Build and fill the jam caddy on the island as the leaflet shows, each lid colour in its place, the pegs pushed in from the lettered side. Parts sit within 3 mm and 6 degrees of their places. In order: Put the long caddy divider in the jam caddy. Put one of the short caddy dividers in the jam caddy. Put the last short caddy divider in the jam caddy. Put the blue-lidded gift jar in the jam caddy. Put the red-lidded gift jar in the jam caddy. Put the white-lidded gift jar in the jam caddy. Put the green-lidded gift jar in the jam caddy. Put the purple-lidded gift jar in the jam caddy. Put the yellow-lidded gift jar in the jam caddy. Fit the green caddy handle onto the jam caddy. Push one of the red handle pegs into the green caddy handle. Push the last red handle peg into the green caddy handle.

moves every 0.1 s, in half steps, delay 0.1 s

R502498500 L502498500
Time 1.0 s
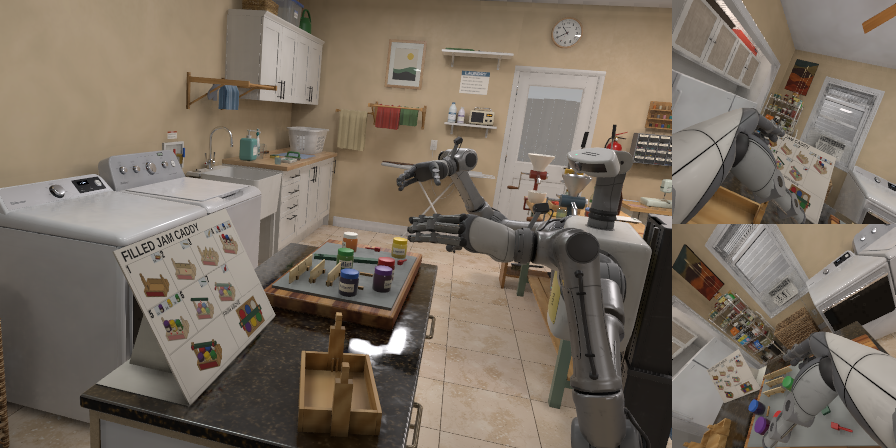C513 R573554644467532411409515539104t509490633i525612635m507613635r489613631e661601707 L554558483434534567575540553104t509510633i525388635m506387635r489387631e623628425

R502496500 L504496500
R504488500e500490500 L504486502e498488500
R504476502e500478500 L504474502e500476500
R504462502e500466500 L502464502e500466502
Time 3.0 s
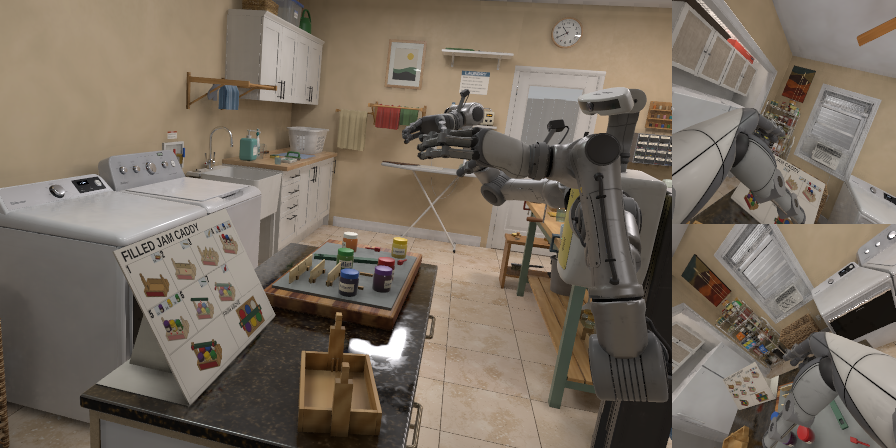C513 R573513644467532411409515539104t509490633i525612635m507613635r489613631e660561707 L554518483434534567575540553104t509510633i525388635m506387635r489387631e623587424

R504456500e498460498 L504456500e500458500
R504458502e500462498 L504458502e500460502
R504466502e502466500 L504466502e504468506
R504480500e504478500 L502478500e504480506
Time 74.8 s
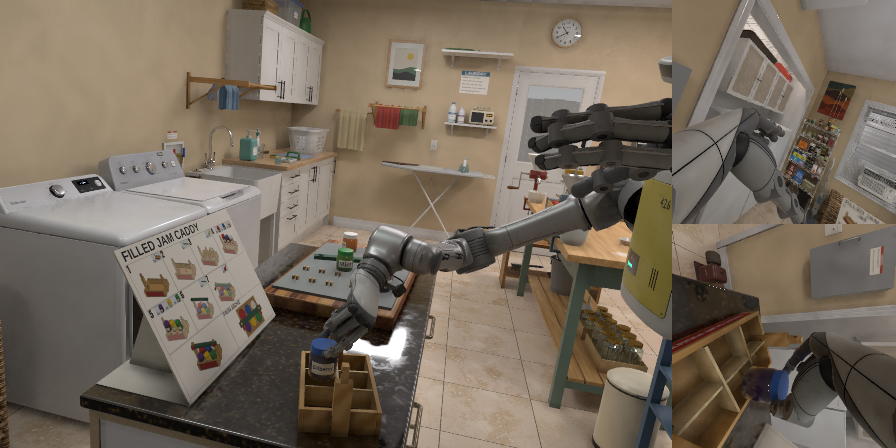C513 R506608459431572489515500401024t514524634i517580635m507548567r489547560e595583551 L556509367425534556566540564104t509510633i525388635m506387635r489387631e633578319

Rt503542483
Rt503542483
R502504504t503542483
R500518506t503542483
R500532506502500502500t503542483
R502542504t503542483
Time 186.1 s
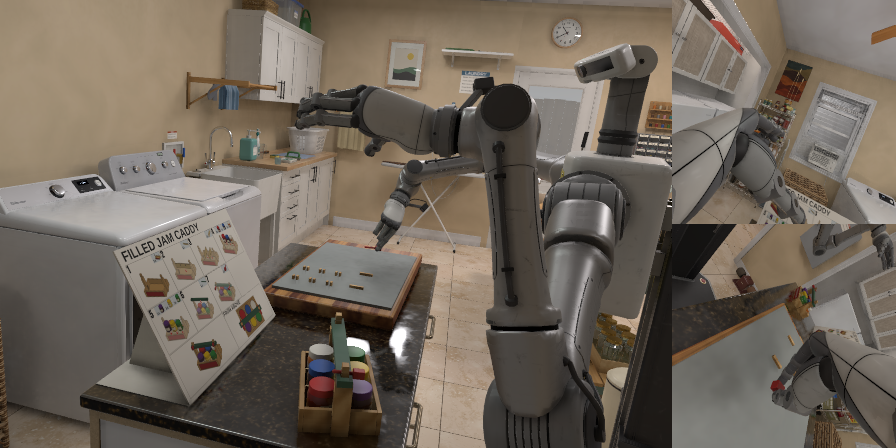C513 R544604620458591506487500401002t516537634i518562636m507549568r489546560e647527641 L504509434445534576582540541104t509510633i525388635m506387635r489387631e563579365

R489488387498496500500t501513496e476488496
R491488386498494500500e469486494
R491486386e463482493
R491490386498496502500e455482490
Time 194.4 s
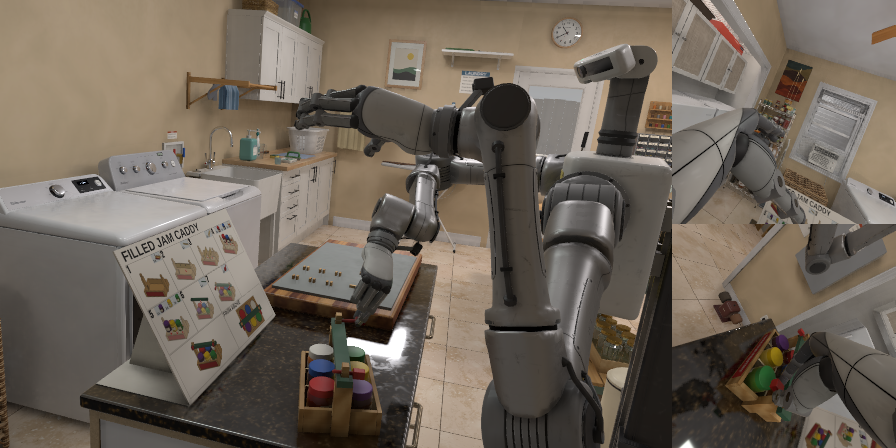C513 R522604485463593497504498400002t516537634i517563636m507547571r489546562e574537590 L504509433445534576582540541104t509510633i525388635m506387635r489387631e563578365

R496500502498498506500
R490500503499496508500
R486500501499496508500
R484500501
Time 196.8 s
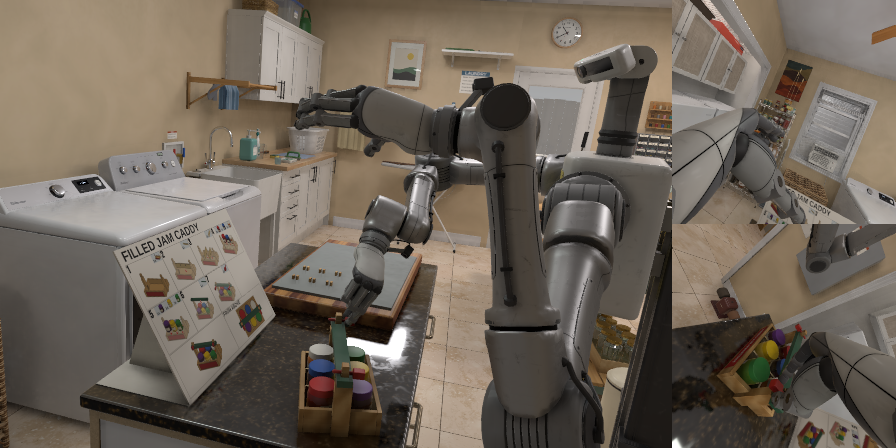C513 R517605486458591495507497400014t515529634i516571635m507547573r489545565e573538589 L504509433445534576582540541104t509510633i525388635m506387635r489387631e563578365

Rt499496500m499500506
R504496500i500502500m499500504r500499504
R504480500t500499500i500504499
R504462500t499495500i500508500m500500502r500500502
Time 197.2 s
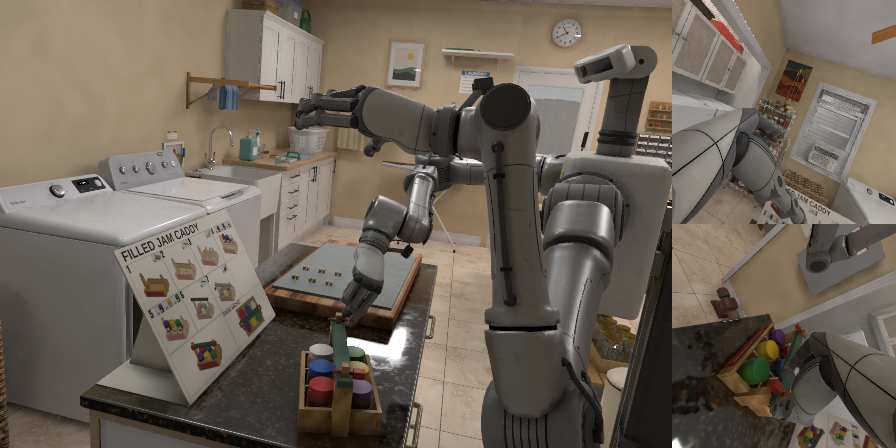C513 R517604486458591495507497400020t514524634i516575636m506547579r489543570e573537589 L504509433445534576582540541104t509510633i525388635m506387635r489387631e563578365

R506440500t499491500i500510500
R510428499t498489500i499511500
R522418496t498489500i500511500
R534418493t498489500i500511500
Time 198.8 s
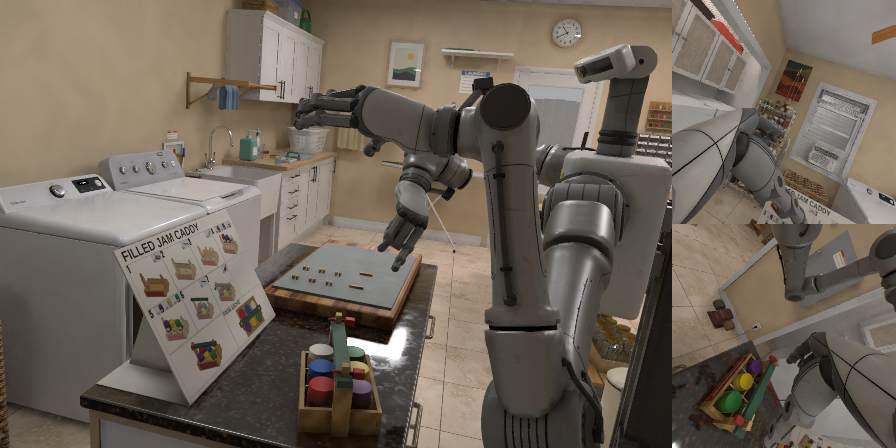C513 R534570481458591495507497400073t509490633i516610635m507547580r489543571e577514593 L504509433445534576582540541104t509510633i525388635m506387635r489387631e563578365

hold
hold
hold
hold
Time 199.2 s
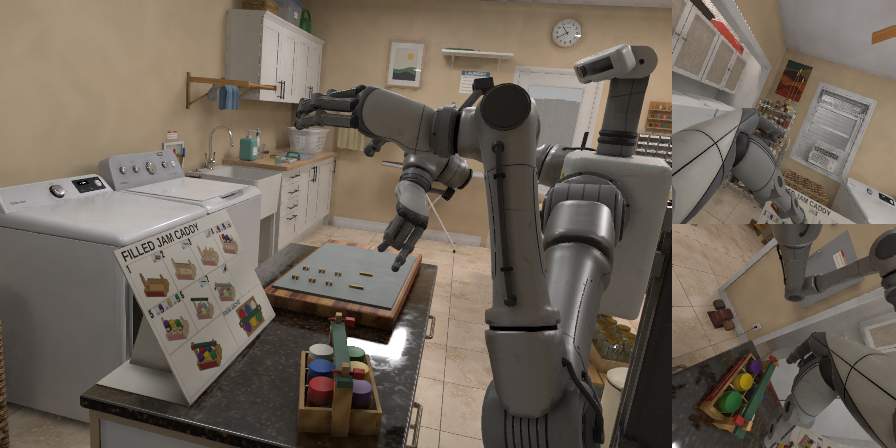C513 R534570481458591495507497400073t509490633i516610635m507547580r489543571e577514593 L504509433445534576582540541104t509510633i525388635m506387635r489387631e563578365

done
